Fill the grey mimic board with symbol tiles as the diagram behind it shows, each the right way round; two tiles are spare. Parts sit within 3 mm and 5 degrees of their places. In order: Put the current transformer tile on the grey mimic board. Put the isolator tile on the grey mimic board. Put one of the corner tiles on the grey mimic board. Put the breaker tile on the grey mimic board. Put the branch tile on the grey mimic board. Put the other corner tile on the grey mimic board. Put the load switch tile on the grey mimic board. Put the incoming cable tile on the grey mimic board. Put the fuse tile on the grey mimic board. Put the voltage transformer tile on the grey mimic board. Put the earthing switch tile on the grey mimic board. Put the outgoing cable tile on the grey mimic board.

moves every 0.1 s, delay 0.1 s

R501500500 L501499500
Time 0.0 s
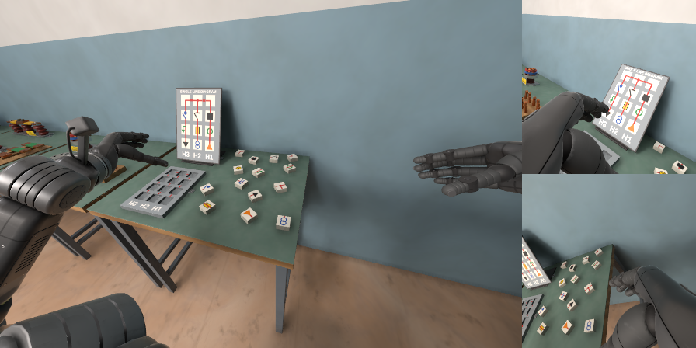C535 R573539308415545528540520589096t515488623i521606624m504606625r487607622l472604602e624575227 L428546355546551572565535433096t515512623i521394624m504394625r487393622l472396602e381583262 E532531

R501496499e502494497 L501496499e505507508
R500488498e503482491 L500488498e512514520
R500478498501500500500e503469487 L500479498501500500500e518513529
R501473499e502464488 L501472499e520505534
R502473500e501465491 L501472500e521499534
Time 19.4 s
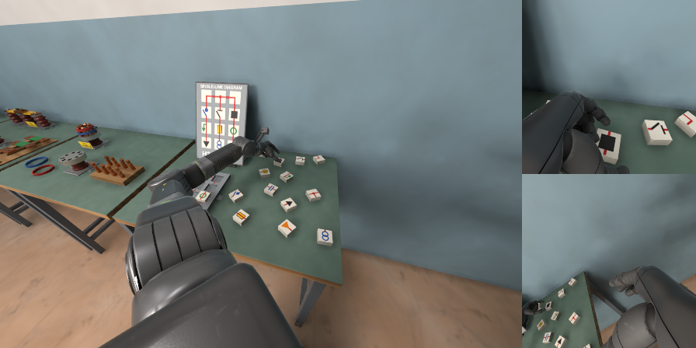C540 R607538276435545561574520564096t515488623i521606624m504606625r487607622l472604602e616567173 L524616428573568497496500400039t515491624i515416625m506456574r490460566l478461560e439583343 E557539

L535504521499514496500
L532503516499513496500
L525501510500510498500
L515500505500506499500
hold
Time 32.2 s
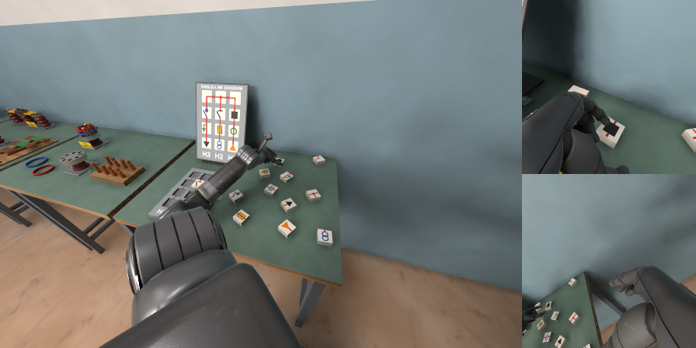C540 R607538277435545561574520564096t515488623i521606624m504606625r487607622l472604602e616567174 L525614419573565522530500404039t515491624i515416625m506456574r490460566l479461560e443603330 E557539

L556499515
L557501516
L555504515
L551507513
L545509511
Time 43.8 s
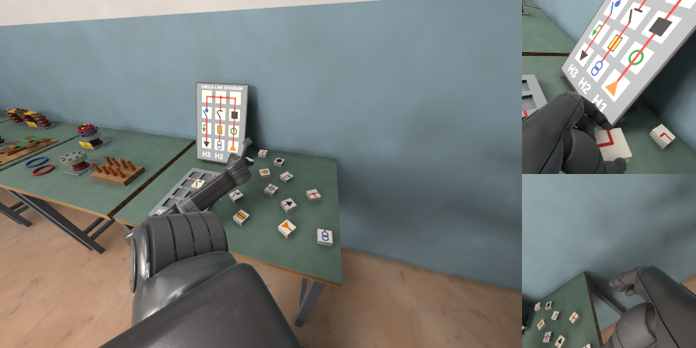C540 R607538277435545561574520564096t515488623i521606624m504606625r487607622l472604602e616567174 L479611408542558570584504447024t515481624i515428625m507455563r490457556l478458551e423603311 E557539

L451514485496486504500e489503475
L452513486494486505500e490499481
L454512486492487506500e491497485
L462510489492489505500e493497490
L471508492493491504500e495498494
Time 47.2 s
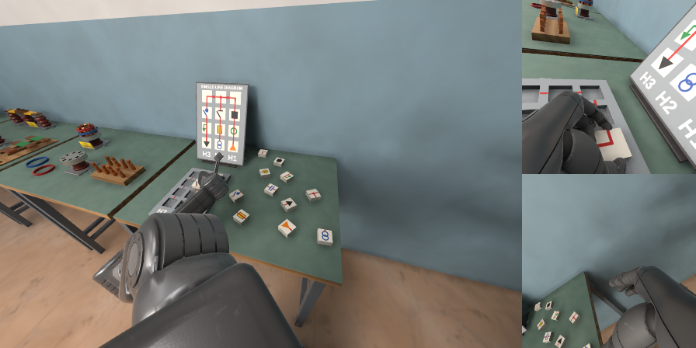C540 R607538277435545561574520564096t515488623i521606624m504606625r487607622l472604602e616567174 L449623400522564574596500471024t515481624i515428625m507455563r490457556l478458551e418606294 E557539

L502498501t500501500i500499500
L502497500t500501500i500499500
L501493500t500502500i500499500
L502488500500501500500t500502500i500498500
L506482502499501500500t500505500i500494500m500500502r500501501l500501501
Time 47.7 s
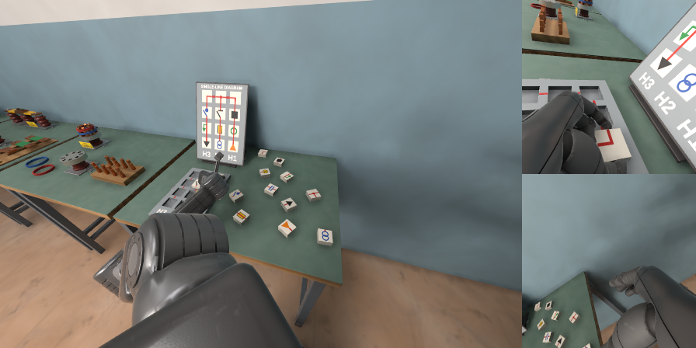C540 R607538277435545561574520564096t515488623i521606624m504606625r487607622l472604602e616567174 L450622400523564574596500470028t514483624i515425625m507455563r490457556l478458551e418606295 E557539

L513478504t500508500i500491500m500501506r500501502e501494518
L526479508498502501500r500502506l500501504e506494529
L538484512496503501500t501504500m500500506r500501504l501503505e512494539
L549491516494504502500t501501500m500500506r500501507l501502506e520494547
L554495518494504502500e525493549
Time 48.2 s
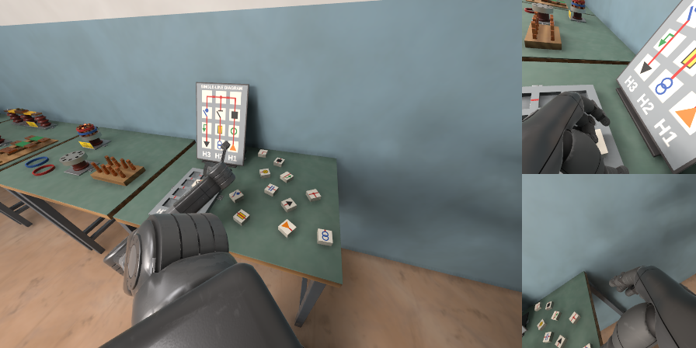C540 R607538277435545561574520564096t515488623i521606624m504606625r487607622l472604602e616567174 L459614403524566571595500468040t514491624i515416625m507456569r490459561l478460554e421604305 E557539

L558498518494505502500r500501503l500499503e529491550
L558498518494505502500r500500502l501500502e533490548
L557498518494505503500e537489545
L557497518494505503500e541490540
L557500517494505503500e545493534
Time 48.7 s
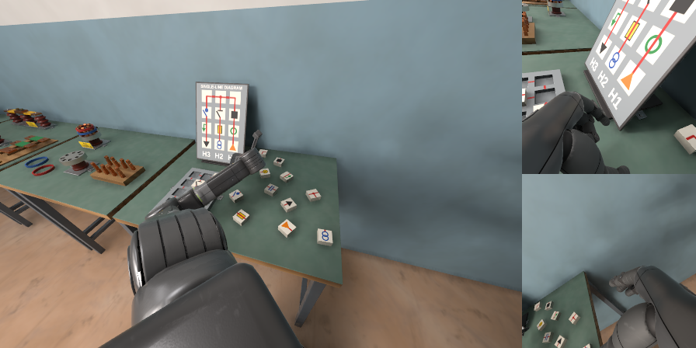C540 R607538277435545561574520564096t515488623i521606624m504606625r487607622l472604602e616567174 L489613413526575561592500460040t515491624i515416625m507456574r490460566l479461560e440598333 E557539

L557501517494505502500e549496528
L551503516494505502500
L545504513495505502500
L533504509
L521503504499502500500
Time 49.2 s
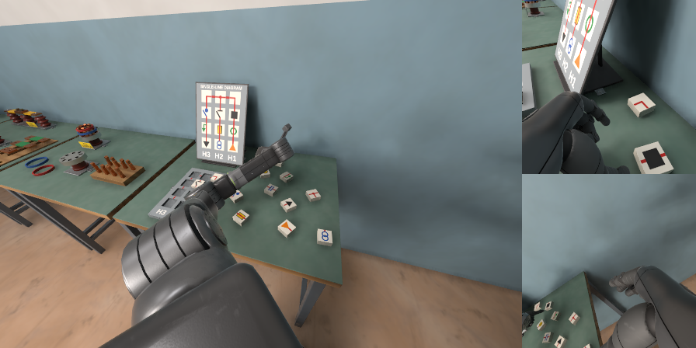C540 R607538277435545561574520564096t515488623i521606624m504606625r487607622l472604602e616567173 L514616421527582551588500453040t515491624i515416625m507456574r490460566l479461560e462598343 E557539

L510501501499501500500
hold
hold
hold
hold
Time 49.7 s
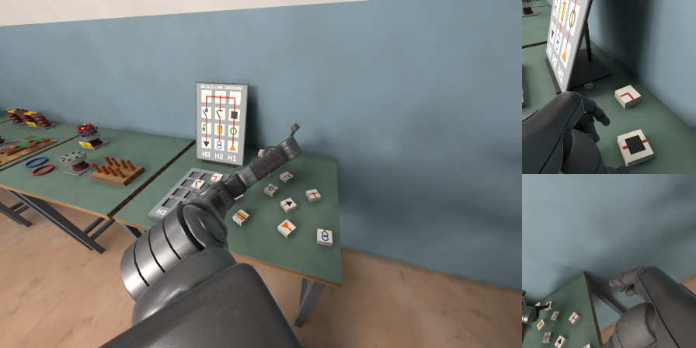C540 R607538277435545561574520564096t515488623i521606624m504606625r487607622l472604602e616567174 L518616422527582550588500452040t515491624i515416625m507456574r490460566l479461560e465598343 E557539

hold
L498498498
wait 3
L503500503
L506503509
L508508514
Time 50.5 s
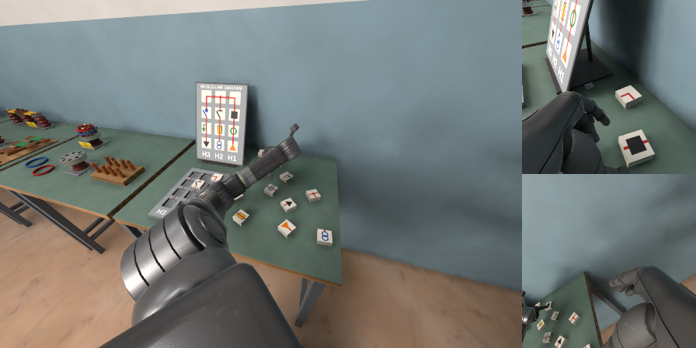C540 R607538277435545561574520564096t515488623i521606624m504606625r487607622l472604602e616567174 L518617423527582550588500452040t515491624i515416625m507456574r490460566l479461560e466598343 E557539

L510512517
L509514516501500499500
L507514512
L503511506
L501506502
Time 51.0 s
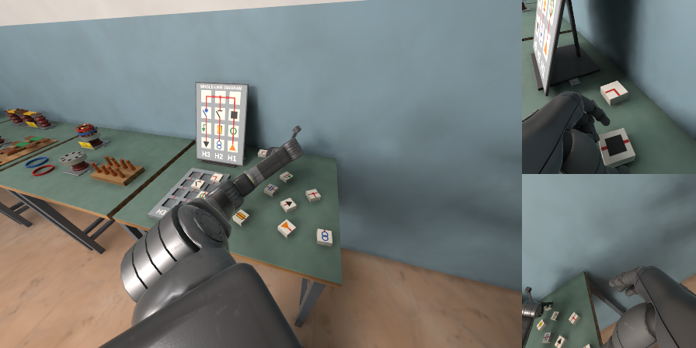C540 R607538277435545561574520564096t515488623i521606624m504606625r487607622l472604602e616567173 L522624430527582550588500452040t515491624i515416625m507456574r490460566l479461560e473598343 E557539

hold
L500500499
hold
hold
hold
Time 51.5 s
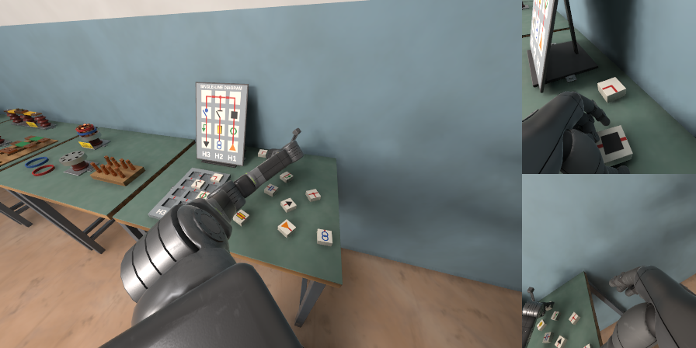C540 R607538277435545561574520564096t515488623i521606624m504606625r487607622l472604602e616567173 L523625431528582550588500453040t515491624i515416625m507456574r490460566l479461560e473599343 E557539

Lt500494500i501506500
L500499498t500489500i501511500
Lt500488500i500512500
L499500498t500490500i500511500
L499499499t500502500i500501500
L499497499500500501500t500496499i501507498m500500499r500500499l500499499
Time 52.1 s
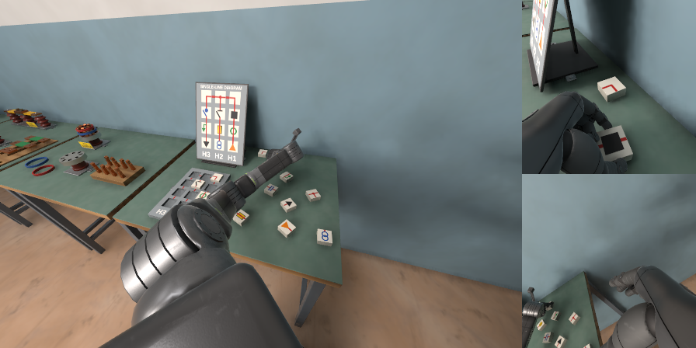C540 R607538277435545561574520564096t515488623i521606624m504606625r487607622l472604602e616567174 L523625431528582550588500452026t515482625i515426626m507456574r490460566l479461560e473599343 E557539

L500491499t501487498i502513497m500500497r500500497l500500498
L500483499t501481496i502517496l501500497e497493504
L497474497501500499500m500500497r500500497l501500497
L492469495503499499500t501481496i502518496m500500497r500500497
L483471489506499497500m500500497r500500497l500500497
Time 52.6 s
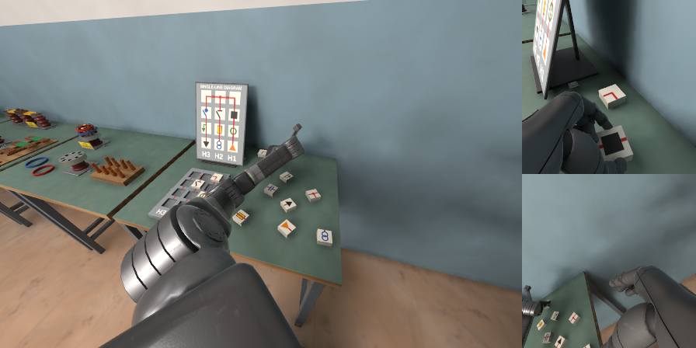C540 R607538277435545561574520564096t515488623i521606624m504606625r487607622l472604602e616567173 L521617430527581552588500453024t515481624i516428625m507456570r490460562l479461556e471596345 E557539

L474478483509498496500m500500497r500500497
L464489476513498495500i502519495m500500497r500500497l500500498
L457496473515497494500m500500497r500499497l500499498e441505479
L453501470514497494500e439503473
L453500471512497495500m500499497r500499498l500499498e446501471
